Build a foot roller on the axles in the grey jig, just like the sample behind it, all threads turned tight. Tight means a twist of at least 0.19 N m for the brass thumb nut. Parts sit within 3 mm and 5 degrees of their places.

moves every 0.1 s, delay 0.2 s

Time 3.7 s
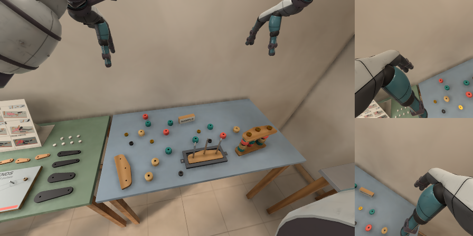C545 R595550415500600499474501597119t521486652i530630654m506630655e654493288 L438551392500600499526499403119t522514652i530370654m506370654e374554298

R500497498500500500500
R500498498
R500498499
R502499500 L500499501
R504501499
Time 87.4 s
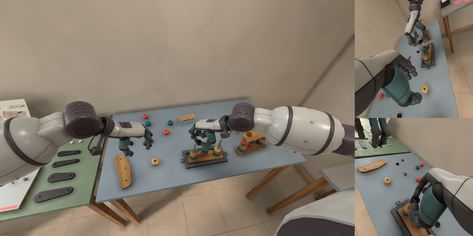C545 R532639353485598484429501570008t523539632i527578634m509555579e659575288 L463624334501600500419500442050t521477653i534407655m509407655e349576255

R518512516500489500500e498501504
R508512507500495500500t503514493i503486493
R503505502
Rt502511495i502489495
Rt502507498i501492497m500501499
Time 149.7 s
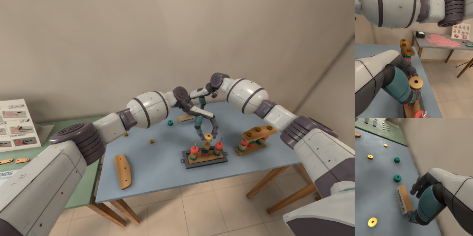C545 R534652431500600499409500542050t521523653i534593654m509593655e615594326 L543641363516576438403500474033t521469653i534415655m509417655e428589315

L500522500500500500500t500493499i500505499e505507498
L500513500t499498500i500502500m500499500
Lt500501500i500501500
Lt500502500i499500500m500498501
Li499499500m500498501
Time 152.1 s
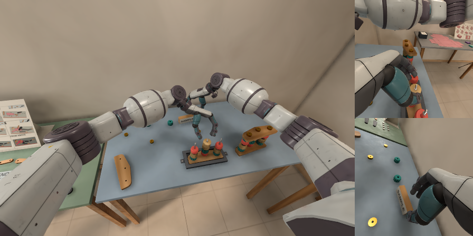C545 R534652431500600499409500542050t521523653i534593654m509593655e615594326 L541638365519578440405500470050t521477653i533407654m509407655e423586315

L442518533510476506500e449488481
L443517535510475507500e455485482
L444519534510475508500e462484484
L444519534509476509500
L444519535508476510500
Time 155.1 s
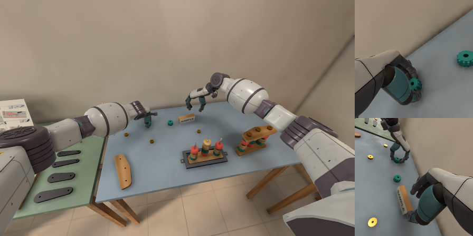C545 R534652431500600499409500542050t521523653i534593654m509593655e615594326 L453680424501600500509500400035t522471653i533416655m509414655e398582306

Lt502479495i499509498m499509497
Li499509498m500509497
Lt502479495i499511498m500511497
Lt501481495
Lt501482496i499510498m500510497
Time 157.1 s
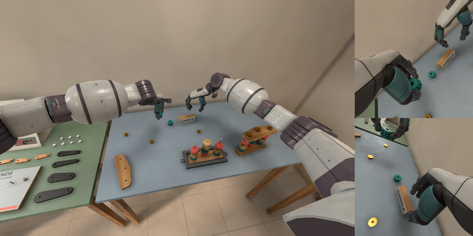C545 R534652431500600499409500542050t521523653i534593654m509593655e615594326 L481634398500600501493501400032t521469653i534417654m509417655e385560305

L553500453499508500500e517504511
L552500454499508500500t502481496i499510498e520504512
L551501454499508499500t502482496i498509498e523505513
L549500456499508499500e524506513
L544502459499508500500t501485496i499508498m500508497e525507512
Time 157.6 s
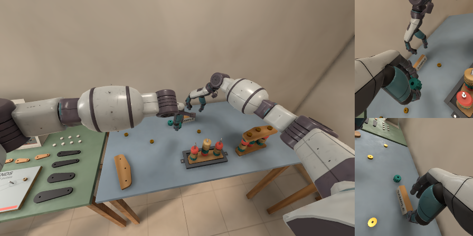C545 R534652431500600499409500542050t521523653i534593654m509593655e615594326 L508631373500600501478500402031t522468653i534418654m509417654e392561309

L532508471499506500500t501486497i499507498m500507498e520509508
L518514484t501487497e513511504
L507511494
Lt501488498
Li499506499m500506498
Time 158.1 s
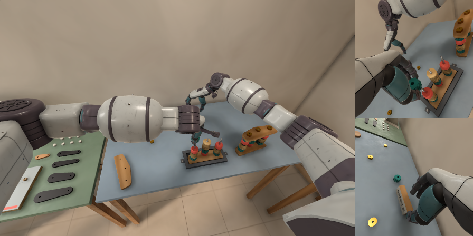C545 R534652431500600499409500542050t521523653i534593654m509593655e615594326 L527634355500600500468500405031t522469653i534417654m509417655e403566315

hold
L500501499
L500503500t501489497
L500505501t501490498i499505499
L500507501m500505499
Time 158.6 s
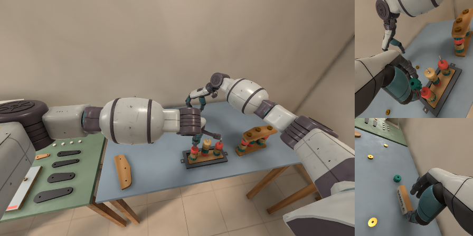C545 R534652431500600499409500542050t521523653i534593654m509593655e615594326 L528635355500600500468500405032t522469653i534417655m509417655e404566314

L500507500
L500507499t501489498
L500507500m500505498
Lt501490498
hold
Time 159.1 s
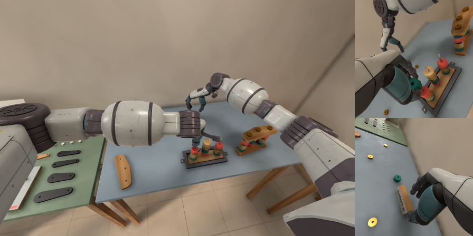C545 R534652431500600499409500542050t521523653i534593654m509593655e615594326 L528638355501600499468500405032t522469653i534417655m509417655e404569314

L499500500
hold
hold
hold
R483500498500502500500 L501513500
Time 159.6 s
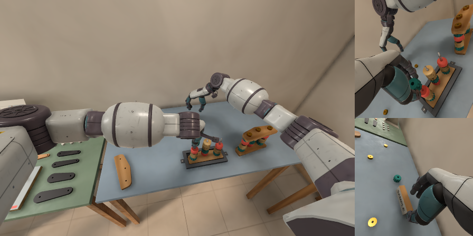C545 R534652431500600499409500542050t521523653i534593654m509593655e615594326 L527640355501600499468500405032t522469653i534417655m509417655e404569314

R463501496500504500500 L501526500e503512498
R443505494500506499500 L499529499
R434508494500508499500e471508511 L499520501t500492499i499504499m500504499
R433519492501508500500e466512510 L499511500t500497500i500501500m500501500
R439528492501507500500 L500504500t500501500i500499500m500499500
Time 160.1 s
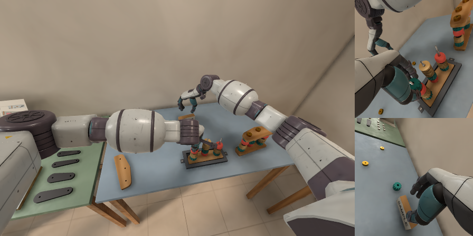C545 R517653429500600499413501548050t521523653i534593654m509593655e609596328 L527649355500600499468500405032t522469653i534417655m509417655e404573313

R454530493501505500500
R470526496501504501500 Lt500501500i500499500
R486516499 Lt500501500i500499500m500499500
L500497500t500503500i500497500m500497500
R500500500500500500500 L500482500t500507500i500492500m500492500
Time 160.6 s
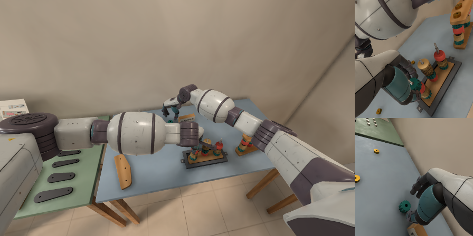C545 R493666426500600499418500557050t521523653i534593654m509593655e593604332 L528651355501600499468500405035t521471653i534416655m509415655e405575312

L499467499t500501500i500498500m500498500
L490461496t500502500i500497500m500497500e488475501
L479466492t500503500i500496500m500497500e478475496
L460479487500499500500t500508500i500492500m500492500e461483483
R500500500 L443493481500498500500t500510500i500490500m500490500e448491470
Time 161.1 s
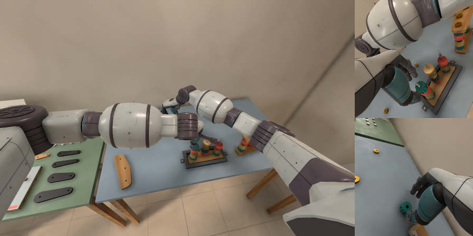C545 R492667426500600499418500557050t521523653i534593654m509593655e592604332 L525638354501600500468500405044t521475653i534411655m509410655e402569313

L433501477500498500500t500511500i500489500m500489500e441494459
L431504476499498500500t500511500i500489500m500489500e441494453
L433510477499497500500i500492500e444497449
L435519478e449500446
L439527479499498501500e456504445
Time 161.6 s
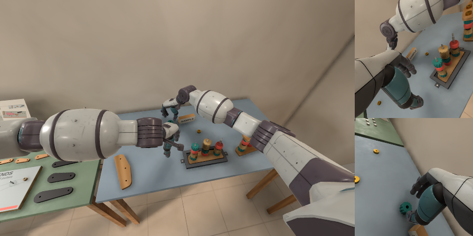C545 R492666426500600500418500557050t521523653i534593654m509593655e592604332 L494635344501600501471501404074t521490654i534395655m509395655e376563296

L444531482499498501500e464506447
L457529485e475506458
L471524490500499500500e484506472
L486513495500499500500
L496505499
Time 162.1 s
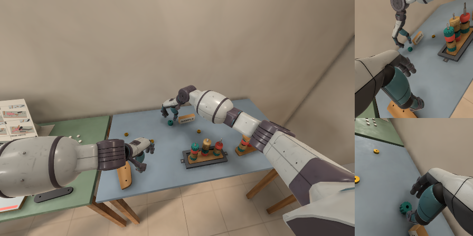C545 R492666427500600500418500557050t521523653i534593654m509593655e592604332 L465649335500600500474500404079t521492654i534392655m509393655e354566269

hold
hold
hold
hold
R499500500
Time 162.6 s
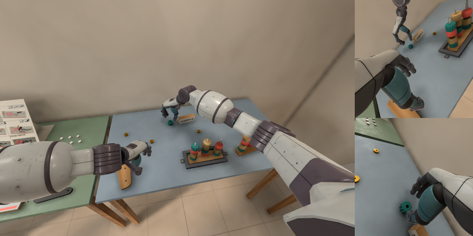C545 R492666426500600499418500557050t521523653i534593654m509593655e592604331 L463651333500600500475500403079t521492654i534392655m509393655e351566265

hold
hold
hold
R500515500
R500529500
R500535499
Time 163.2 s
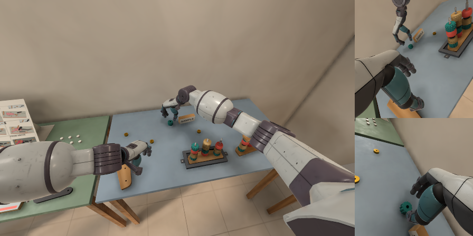C545 R492666426500600499418500557050t521523653i534593654m509593655e592604331 L463651333500600500475500403079t521492654i534392655m509393655e351566265

R500527500t501502500i500498500m500498500
R500515501t501505500i500495500m500495500
Rt500509500i500492500m500491500
Rt500509500i500495500m500495500
Rt500503500i500495500m500495500
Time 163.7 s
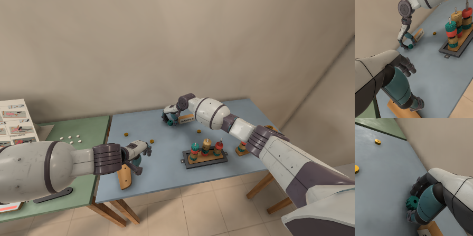C545 R492680426500600499418500557046t521524653i534591654m509591655e588609329 L463651333500600500475500403079t521492654i534392655m509393655e351566265

Rt500497500i500499500m500499500
Rt501508498i499495499m500494498
Rt502521495i498491497m500490496
Rt503529492i498486496m499487495
Rm499487495
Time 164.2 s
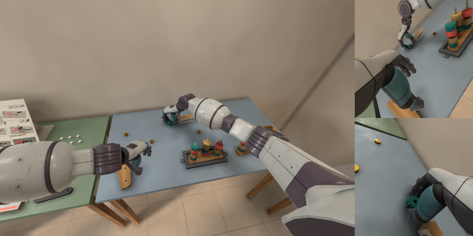C545 R492680426500600499418500557033t521531652i534584654m509584654e588609329 L463651333500600500475500403079t521492654i534392655m509393655e351566265

Rt502527492i498485496m499486495
hold
Rt502525493i498486497m500487496
Rt502524493i499488497m500488496
R500498499t502522493m500489496
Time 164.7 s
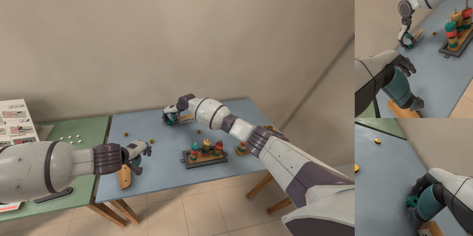C545 R492680426500600499418500557030t521532653i533583654m508583654e588609329 L463651333500600500475500403079t521492654i534392655m509393655e351566265

R501487498t501520495i499490498m500490497
R505474495500501500500t501518496i499491498m500491497e516489501
R519468484500503500500t501517496m500492497
R533470471500505500500t501515496i499492498
R543473461500507500500t501514497i499493498m500493498
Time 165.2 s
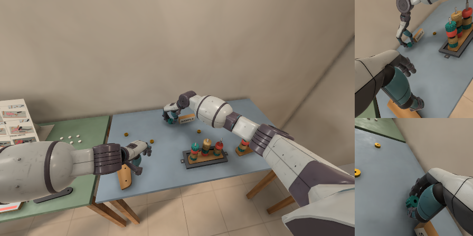C545 R494673424500600500419500558031t521532653i534583655m509583654e592607330 L463651334501600500475500403079t521492654i534392655m509393655e352566265

R547472458499508500500t501513497
R548473456499508500500 L500499500
R547474456499508500500
R546473456499508500500
R547473457499508500500e554467467
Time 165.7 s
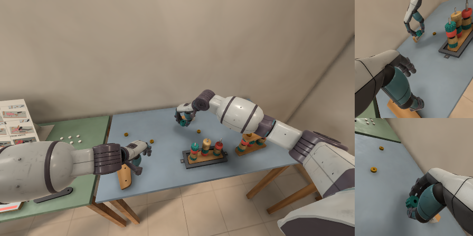C545 R516658403500600501427499569031t521531653i534583654m509583654e621602316 L463651334501600500475500403079t521492654i534392655m509393655e351566265

R548473457498508500500
R548473457498509500500
R548473457499509500500
R547473457499508500500
R544475459499507500500
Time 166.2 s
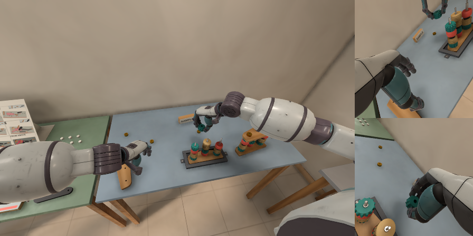C545 R541643380500600501439499579031t521531653i534583654m509583654e650584297 L463651334501600500474500403079t521492654i534392655m509393655e351566265

R539479464499506500500
R528492475499505500500
R517504486498503500500
R507508494
hold
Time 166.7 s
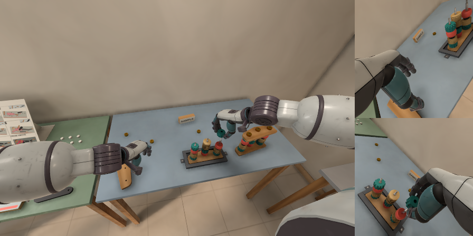C545 R560634363499600501448499586031t521531653i534583654m509583654e668553280 L463651334501600500475500403079t521492654i534392655m509393655e351566266

hold
hold
hold
hold
R501503501
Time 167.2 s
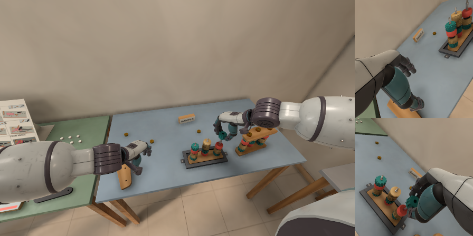C545 R561635361500600499449500586031t521531653i534583654m509583654e668551278 L463651334500600500475500403079t521492654i534392655m509393655e351566265

R501506501
R501507501
R500506500
R500507500
R500508500
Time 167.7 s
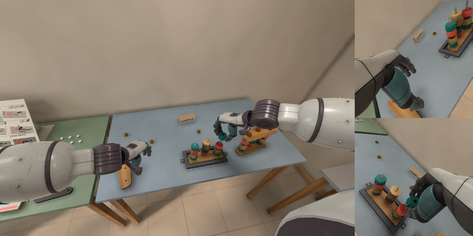C545 R562637362500600499449500586031t521531653i534583654m509583654e668551278 L463651334500600500475500403079t521492654i534392655m509393655e351566265

hold
hold
hold
hold
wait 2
R501501500
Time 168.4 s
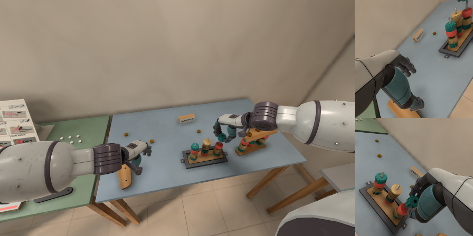C545 R561640362500600499449500586031t521531653i534583654m509583654e668553278 L463651334500600500475500403079t521492654i534392655m509393655e351566265

hold
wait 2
R500513500
R500525500
R500528500
R500522500t501510498i499495499m500495498
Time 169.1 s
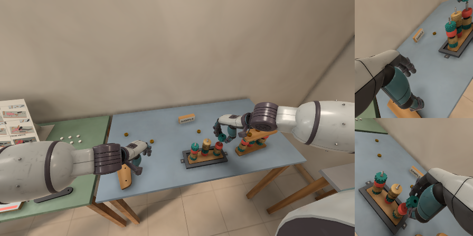C545 R562642362500600499449500586031t521531653i534583654m509583654e668554279 L463651334500600500475500403079t521492654i534392655m509393655e351566265

R500512500t500504499i499498499m500498499
R500504500t500499500i499500500m500500499
Ri499500500m500501500
Rt500499500i500501500
Rt500499500m500501500
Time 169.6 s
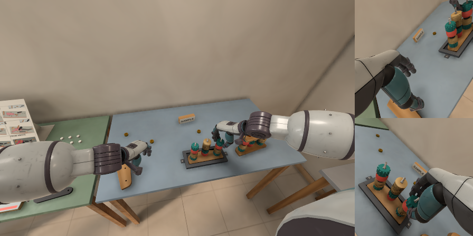C545 R562651362500600499449501586033t521531653i534584654m509584654e667559279 L463651334500600500475500403079t521492654i534392655m509393655e351566265

Rt500497500i500503500m500503500
Rt500493500i500507500m500508500
Rt500493500i500508500m500508500
Rt500495500i500505500
Rt500498500m500502500
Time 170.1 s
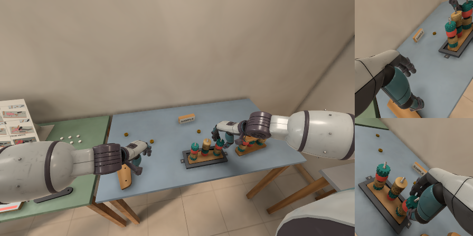C545 R562651362500600499449500586041t521527653i534588655m509588654e667559279 L463651334500600500475500403079t521492654i534392655m509393655e351566265

hold
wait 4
R500497500
R500485500
R501471501t500498500i500502500m500502500
R507458504500495500500t500495500i500505500m500505500
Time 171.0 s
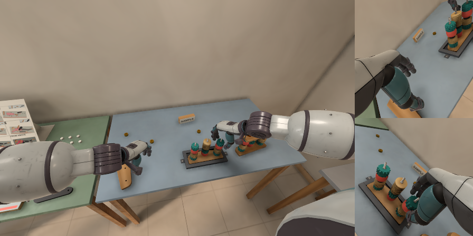C545 R562650362500600499449500586051t521522653i534593654m509593654e667559279 L463651334500600500475500403079t521492654i534392655m509393655e351566265

R513454506500489500500
R520463510500484500500
R524476514500481500500
R526483516499479500500
R527483517499479500500
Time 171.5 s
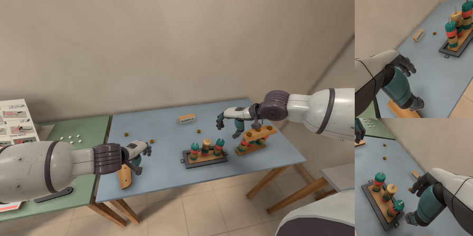C545 R568630365500600500434500576060t521518653i534598654m509598654e669544276 L463651334501600500475500403079t521492654i534392655m509393655e352566266

R528482517500478500500
R528481517500477500500
R527482516499477500500
R524485514499480500500
R519489511499485500500
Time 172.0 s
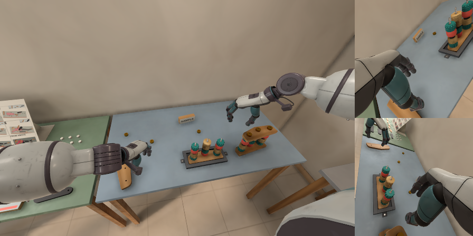C545 R582621373500600500410500543060t521518653i534598654m509598654e670540275 L463651334500600500475500403079t521492654i534392655m509393655e351566265

R510494506499492500500
hold
hold
R500500500
Le500506497
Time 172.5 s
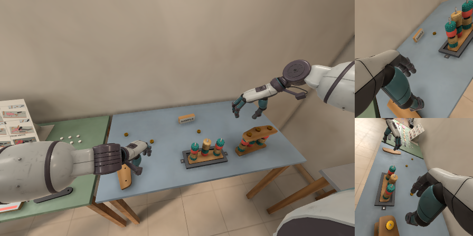C545 R589617377500600499403500526060t521518653i534598654m509598654e669545277 L463651334500600500475500403079t521492654i534392655m509393655e351566265

Le500515492
Le500521489
Le500522488
Le501522488
Le502522488
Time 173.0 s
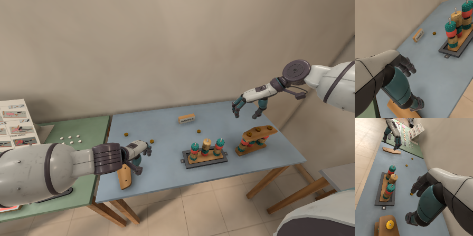C545 R589617377500600499403500526060t521518653i534598654m509598654e669545278 L463651334500600500475500403079t521492654i534392655m509393655e351571262

Le502522488
Le503522488
Le504522488
Le503516491
hold
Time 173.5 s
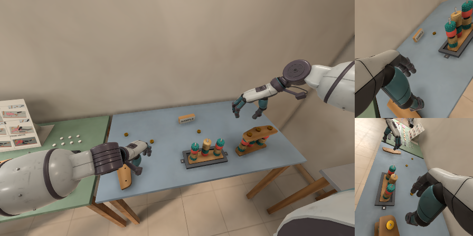C545 R589616377500600499403500526060t521518653i534598654m509598654e669545277 L463651333501600500475500403079t521492654i534392655m509393655e352583256

hold
hold
Rt500499501i499503501m500498499
Rt500492502i496511502m498485494
Rt500482501i494520501m498465473
Rt501479500i493525498m499460450
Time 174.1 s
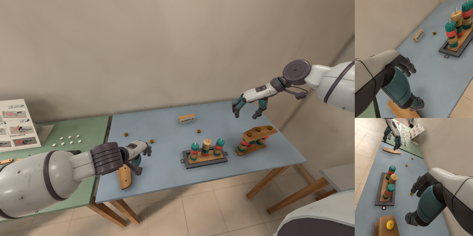C545 R589616377500600499403500526062t521517653i534600655m509597654e669545277 L463651333501600500475500403079t521492654i534392655m509393655e353587254

Rt501477498i493516498m500475452
Ri493512497m501491467
Rt500492498m501499487
Rm501499494
Rt499502501i499500500
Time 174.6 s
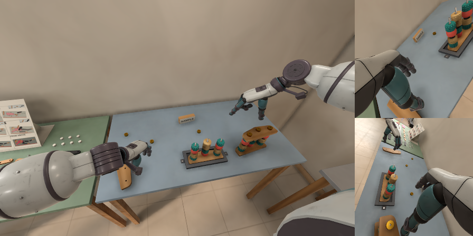C545 R589616377500600499403500526084t522488652i523628653m508555597e669545278 L463651333501600500475500403079t521492654i534392655m509393655e353587254

Rt500506501i500497501 L490500502500507500500
Rt500509501i500493502 L475498504500519500500
Rt500511501i500491502 L465497506500525500500
Rt500510501i500490501 L463498506501526499500
Rt500507500i500490500 L465500506501525498500
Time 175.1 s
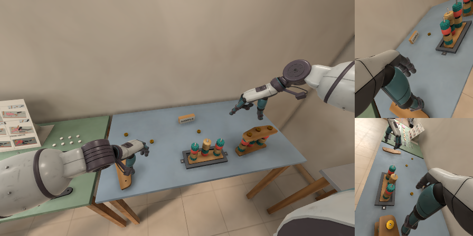C545 R589616377500600499403500526077t521493653i522625654m509555593e668545277 L456651334500600500458500409079t521492654i534392655m509393655e349582250

Ri500490500 L466501507500524499500e489466492
Rt500501498i500490500 L468508507500523499500e493471500
Rt500504500i500490497 L470518508500521499500
Rt500508500i500490492 L471529506500520499500
Rt500509499i501491487 L477529505500516499500
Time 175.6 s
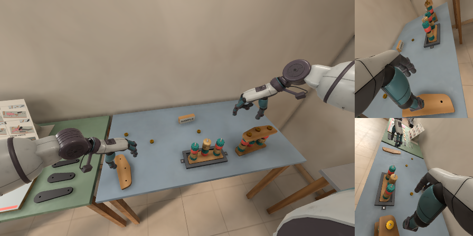C545 R589617377500600499403500526058t521503653i522608655m509555593e669545278 L439653338501600501423502437079t521492654i534392655m509392655e342565244

Rt500510493i502491484 L486530502500510500500
Rt502510488i503491488 L494523501500505500500
Rt502510483i502491493 L498510501
Rt502507486i501497498
Rt501508491i501497500 L500500499
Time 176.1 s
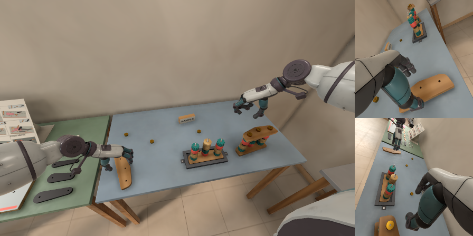C545 R589616377500600499403500526034t523518645i524591636m509555593e669545277 L431667339503600501411503454079t521492654i534392655m509392655e344569246

Rt500504496i500498500 L500501499
Rt500503499
hold
Rt500503500 L500502500
Rt500501500i500499500 L501515500
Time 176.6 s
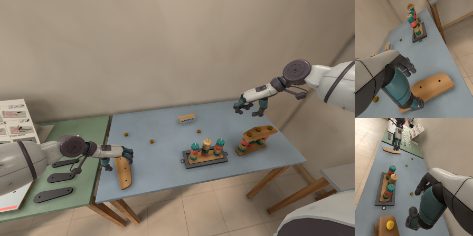C545 R589616377500600499403500526024t524527633i525586635m509555593e669545277 L431667340503600501411503454079t521492654i534392655m509392655e344569246

Rt501504499i501495499m500500497 L501529500e506510507
Rt500502500i500500501m500499500 L501534500
Ri500501500 L499526502t500499500m500502500
Rm500500501 L500517499t500495500i500504500m500505500
Lt500492500i500507500m500509500
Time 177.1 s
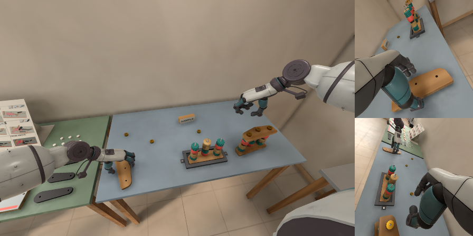C545 R589617377500600499403500526019t524530633i526584635m509554592e669545278 L431678340503600500411503454079t521492654i534392655m509392655e345573248

Lt500489500i500510500m500505500
L500502500500500500500t500490500i500504500m500506500
Lt500497500i500504500m500500499
Lt500496500m500504499
Lt501484499i499508499m499509498
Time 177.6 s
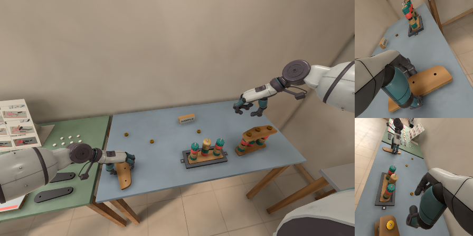C545 R589617377500600499403500526019t524530633i525586635m509554592e669546278 L431681340502600500411502454066t521487654i534400655m509400655e346575249

Lt502472496i499513498m499514497
Lt502468495i499514498m499514497
Lt502466494i499515498m500515497
Li499516498
Lt502468495i499515498
L501501500t501470495
Lt501472495i498513498m499513497
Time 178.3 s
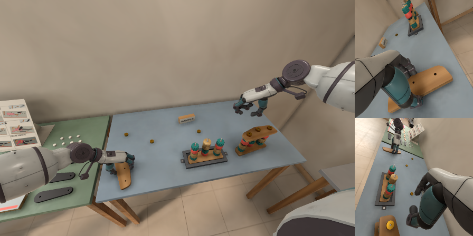C545 R589617377500600499403500526019t524530633i525586635m509554592e669546278 L430681340501600500411501454062t521485653i534403655m509403654e346575250

Lt501474496i498512498m499512497
Lt501475497i499511499m500511498
Lt501476497
L500499500i499510499
L501487500t501477498m500510498
L505473501500498499500t501478498
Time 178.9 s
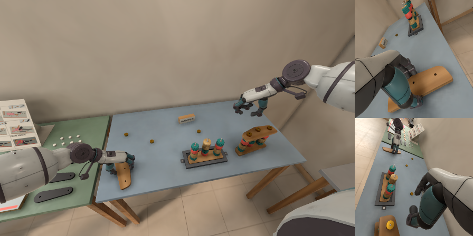C545 R589617377500600499403500526019t524530633i525586635m509554592e669546278 L431681340502600500411502454063t521486653i534403655m509403655e346575249

L517458504501494500500e495480502
L531451505500490500500e497479508
L540447506500488500500t501477497e500483513
L544447507500487500500e503489516
L546450508500486500500e507495520
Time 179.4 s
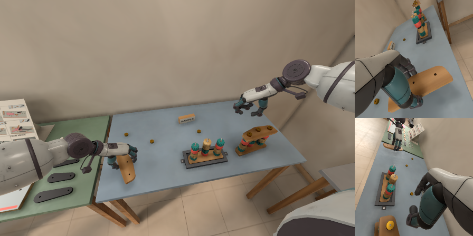C545 R589616377500600499403500526019t524530633i525586635m509554592e669545278 L440662341502600501417502445063t521486653i534403655m509403655e345568250

L548452509500484499500e512499526
L553459509500483499500
L558468509500482499500
L563478511500480500500
L566486512500479500500e546523557
